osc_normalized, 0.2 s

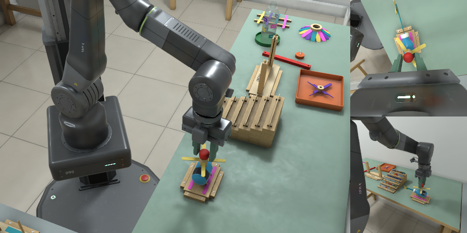R 401 294 918, 0 0 -100, 72 70 0, 34. Camera 1051 50 1685, -71 18 -68, 25 97 0

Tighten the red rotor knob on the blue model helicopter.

[0.000, 0.000, 0.000, -0.001, 0.000, 0.665, 0.38]
